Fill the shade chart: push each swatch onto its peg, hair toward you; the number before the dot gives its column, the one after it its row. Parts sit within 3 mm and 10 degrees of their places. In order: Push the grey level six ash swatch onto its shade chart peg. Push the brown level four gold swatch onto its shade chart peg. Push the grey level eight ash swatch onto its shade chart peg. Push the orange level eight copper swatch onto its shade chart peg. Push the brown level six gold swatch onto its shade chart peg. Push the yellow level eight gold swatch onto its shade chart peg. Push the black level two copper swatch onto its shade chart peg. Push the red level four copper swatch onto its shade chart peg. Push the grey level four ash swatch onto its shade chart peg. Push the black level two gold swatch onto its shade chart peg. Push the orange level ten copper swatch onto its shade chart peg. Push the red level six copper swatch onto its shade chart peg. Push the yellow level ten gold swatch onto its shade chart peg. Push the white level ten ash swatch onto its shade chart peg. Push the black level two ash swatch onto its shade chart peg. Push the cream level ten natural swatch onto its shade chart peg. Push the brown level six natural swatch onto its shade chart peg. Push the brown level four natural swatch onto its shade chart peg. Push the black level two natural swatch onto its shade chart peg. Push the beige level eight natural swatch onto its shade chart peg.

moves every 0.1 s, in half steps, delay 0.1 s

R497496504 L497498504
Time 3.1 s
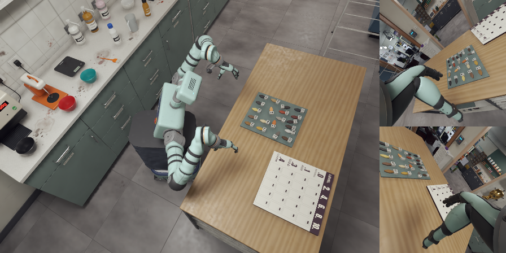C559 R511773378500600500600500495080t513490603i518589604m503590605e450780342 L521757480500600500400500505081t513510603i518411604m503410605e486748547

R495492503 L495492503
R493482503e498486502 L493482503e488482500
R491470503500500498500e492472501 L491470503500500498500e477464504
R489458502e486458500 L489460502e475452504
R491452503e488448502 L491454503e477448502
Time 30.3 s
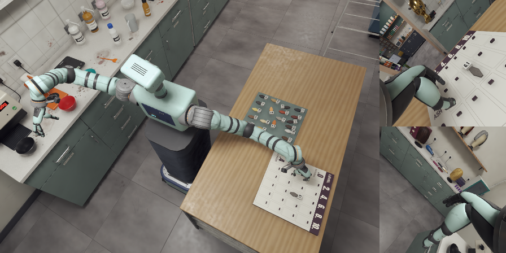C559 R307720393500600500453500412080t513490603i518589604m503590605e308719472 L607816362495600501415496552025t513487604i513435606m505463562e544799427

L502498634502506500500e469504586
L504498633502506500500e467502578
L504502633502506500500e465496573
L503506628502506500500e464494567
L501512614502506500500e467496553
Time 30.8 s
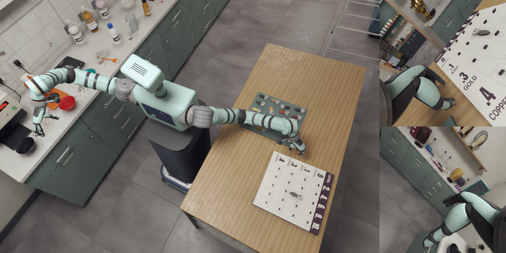C559 R307720393500600500453500412080t513490603i518589604m503590605e308719472 L609816398496600502418495557025t513487604i513435606m505463562e535799449

L502518594502504500500e471500538
L503520557502502500500
L500518524
L499510506
hold
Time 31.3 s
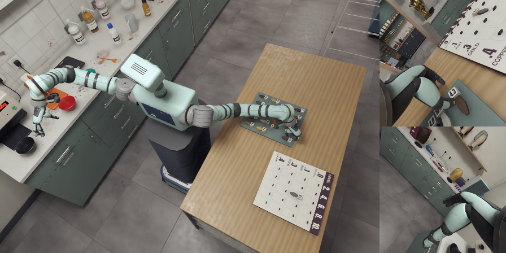C559 R307720393500600500453500412080t513490603i518589604m503590605e308719472 L609821415496600503419495559025t513487604i513435606m505463562e530800454

hold
L500498500
L500500500t500497500i500503500
L500510498t500495500i500506500
L501520496
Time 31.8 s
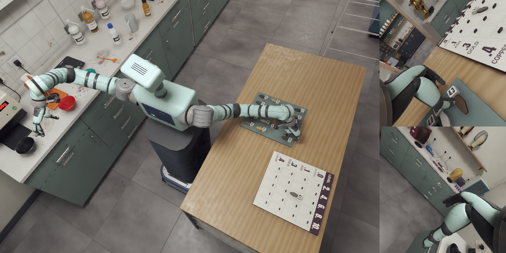C559 R307720393500600500453500412080t513490603i518589604m503590605e308719472 L609823415496600503419495559021t513484604i513438606m505463562e529801454

L500522498t500496500i500506500
L500520498t500496500i500506500
L500512500i500506500
Lt499496500i500506500
Lt499496500i500507500
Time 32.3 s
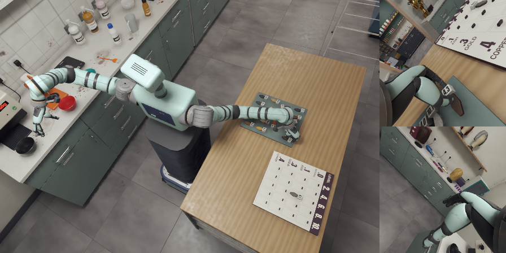C559 R307720393500600500453500412080t513490603i518589604m503590605e308719472 L609827415496600503419495559012t513479604i513447606m505463562e528802453

Lt500496500i500502499
Lt500496500
Lt500497499i501506498
Lt501493498i502511497m500500498
Lt501489497i502515496m500500497
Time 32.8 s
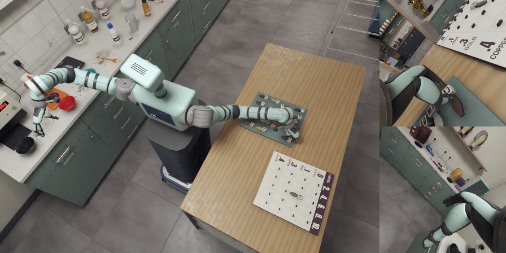C559 R307720393500600500453500412080t513490603i518589604m503590605e308719472 L609827415496600503419495559008t513477604i513450605m505463562e528802453

Lt501488497
Lm500500497
L500500498
Lm500500497
hold
L500500498
Li502511496m500500498
hold
L500496498
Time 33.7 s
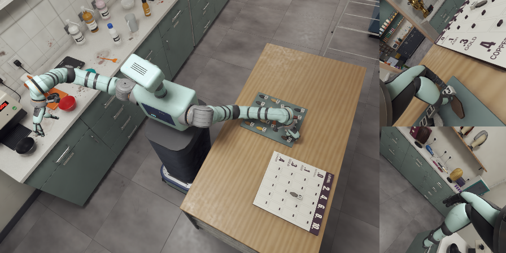C559 R307720393500600500453500412080t513490603i518589604m503590605e308719472 L609827415496600503419495559008t512477605i513452605m505463556e529802453

L500490498m500500498
L500478498t502487496
L499464496e508490503
L494456475498498500500e513490496
L490456439498496500500e521492485
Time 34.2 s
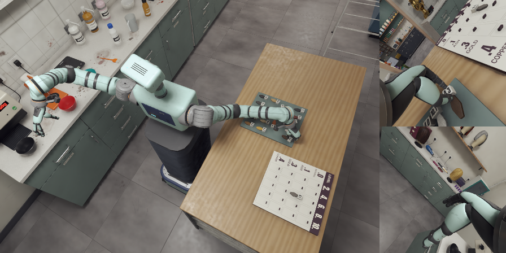C559 R307720393500600500453500412080t513490603i518589604m503590605e308719472 L609822413496600503419495559007t513477604i513452606m505463553e530801453

L483466408500494502500e527498470
L479482385500492502500e528506454
L478492375500492500500e526510442
L478496375498492500500e525510433
L478498375498490502500e525510425
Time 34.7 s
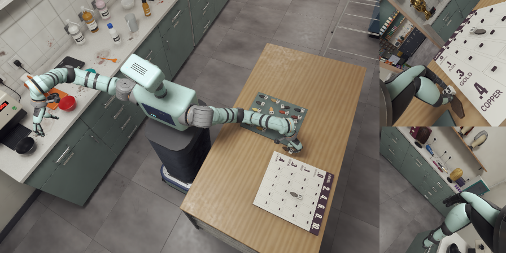C559 R307720393500600500453500412080t513490603i518589604m503590605e308719472 L604816385495600503416495553007t513477604i513451606m505463553e538802439

L477500374498490502500e524508419
L477506385498492500500e517508422
L480512399498494500500e508510428
L486514427498496500500
L492516462
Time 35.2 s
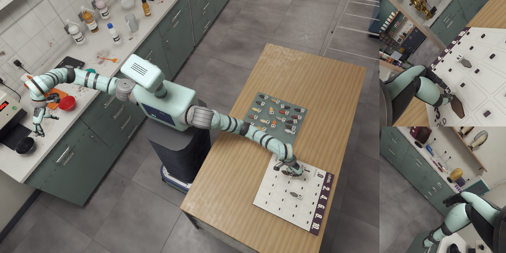C559 R307720392500600500453500412080t513490603i518589604m503590605e308719472 L597819354494600501412494547007t513477604i513451606m505463553e541804420

L496512487
hold
hold
hold
hold
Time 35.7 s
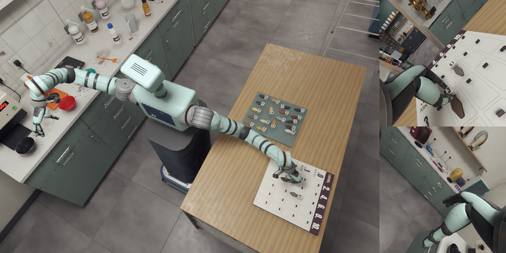C559 R307720393500600500453500412080t513490603i518589604m503590605e308719472 L597821351494600500412495546007t513477604i513451606m505463553e541804418

L500498502500498500500
hold
L502504502
L501510504
L501514504
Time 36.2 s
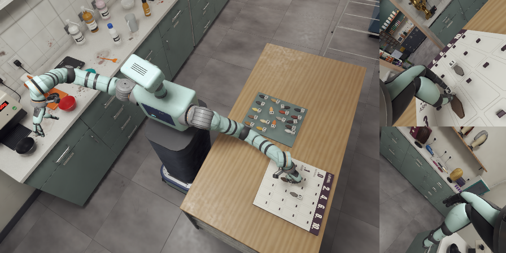C559 R307720392500600500453500412080t513490603i518589604m503590605e308719472 L597823351494600501411495545007t513477604i513451606m505463553e540805419

L500514502
L500512500
L500510502
L500506502
hold
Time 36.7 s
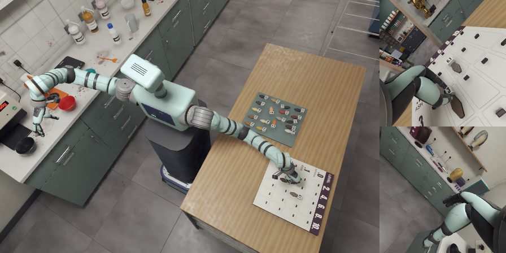C559 R307720393500600500453500412080t513490603i518589604m503590605e308719472 L597826351495600500411495546007t513477604i513451606m505463553e539806419

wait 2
L500500500t501494499i501506498
L500498500t500499500i500499500
Lt500501500
L500494502t500501500i500499500
L500490502t500502500i500498500
L502482502t500503500i499497500
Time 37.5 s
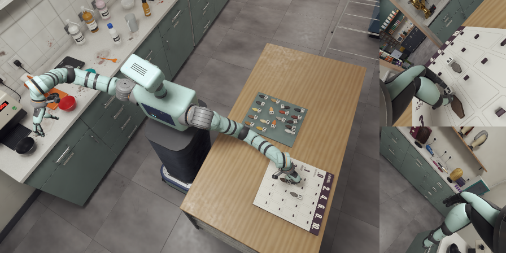C559 R307720392500600500453500412080t513490603i518589604m503590605e308719472 L597825351494600501411495545011t513479604i513449606m505463553e539806419

L501472504t500508500i499488500m500500502
L500464512t500509500i499487500m500501506
L503462543t500506500
L507466578500502500500t500501500m500500505
L509478603500504500500m500500504
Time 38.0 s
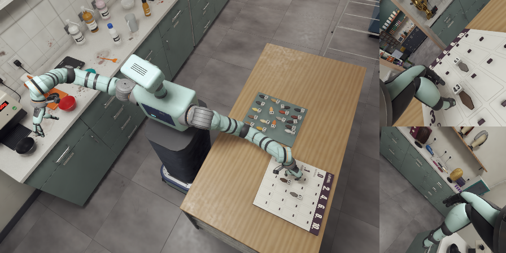C559 R307720392500600500453500412080t513490603i518589604m503590605e308719472 L598817360495600500411495546025t513487604i512436606m505464559e541804425

L509490617500504500500
L510496621502504500500e471498578
L510496619502504500500e468496572
L510498619502504500500e466492569
L510498619502504500500e467490565
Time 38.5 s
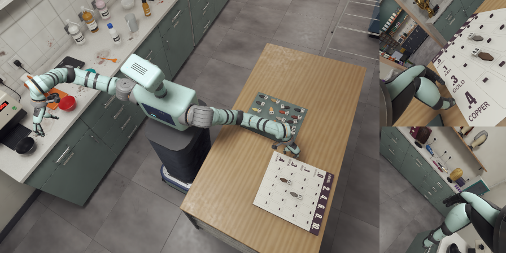C559 R307720393500600500453500412080t513490603i518589604m503590605e308719472 L601816393495600501413495550024t513486604i512435606m505464562e533803447

L508498619502504500500e468488559
L508498619502504500500e469486554
L511498617500504500500e472484546
L511500617500504500500e475484540
L511504617502504500500e478484535
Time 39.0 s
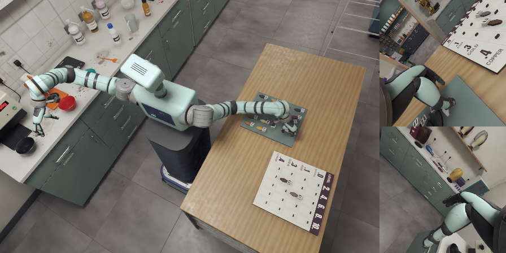C559 R307720393500600500453500412080t513490603i518589604m503590605e308719472 L604816426495600501416495553024t513486604i512435606m505464562e525799461

L509506615502504500500e483484530
L508514597
L508520574502502498500
L503520545
L501514518
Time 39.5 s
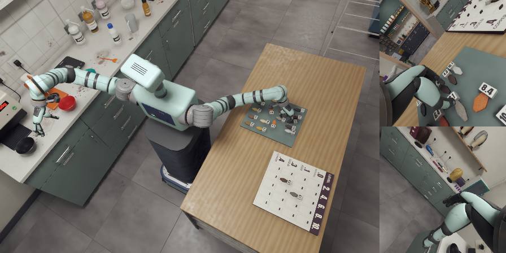C559 R307720393500600500453500412080t513490603i518589604m503590605e308719472 L606821449496600502417495556024t513486604i512435606m505464562e521796466

L501508504
hold
hold
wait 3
L501496496
hold
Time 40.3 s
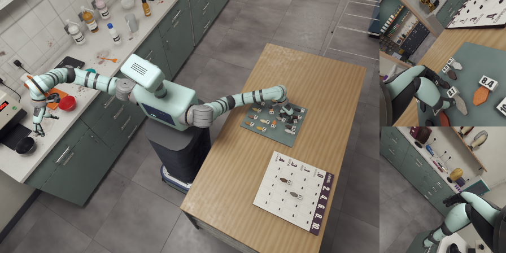C559 R307720393500600500453500412080t513490603i518589604m503590605e308719472 L607822450496600503417495555024t513486604i512435606m505464562e521797466

hold
hold
L500510500t500495500i500507499
L500522498
L500522498t500495500i500506500
L500518500t500496500i500505500
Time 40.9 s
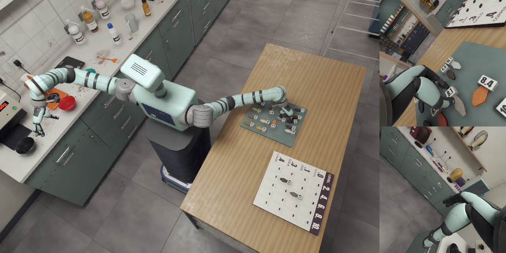C559 R307720393500600500453500412080t513490603i518589604m503590605e308719472 L607825449496600503417495555018t513482604i512441605m505464562e521798465

L500510500t500496500i500505500
Lt500496500i501506500
L500500500t500496500i501505500
Lt500495500i501505500
L500500498t500495500i500501500
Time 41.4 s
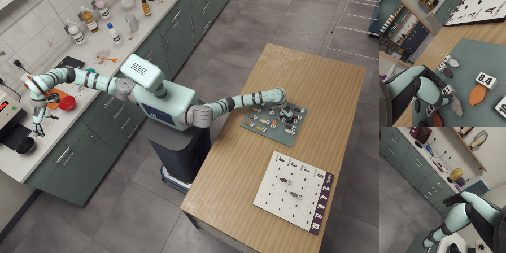C559 R307720393500600500453500412080t513490603i518589604m503590605e308719472 L607827450496600503417495555010t513478605i513447606m506464562e520799464

Lt500495500
Lt500499499i500503499
Lt501494498i501508498
L500500498t501490497i502512496m500500498
L500492498t501487496i502514495m500500497
L500484500i502513496
